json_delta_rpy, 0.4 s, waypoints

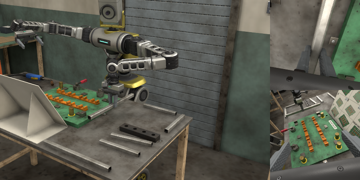R 437 -270 304, 2 91 -42, 100 -2 0, 110. L 332 316 71, 0 0 -100, 15 -99 0, 20. Base. Camera 1321 1393 726, -68 -63 -36, -69 73 2

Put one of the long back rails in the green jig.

{"right": {"position": {"x": 0.0, "y": -0.2, "z": -0.1}}, "left": {"position": {"x": 29.1, "y": -47.1, "z": 30.5}, "rotation": {"roll": 0.0, "pitch": 0.0, "yaw": -15.4}, "grip": 0.00}, "base": {"forward": -0.1, "left": 0.0, "turn_left": 0.0}}
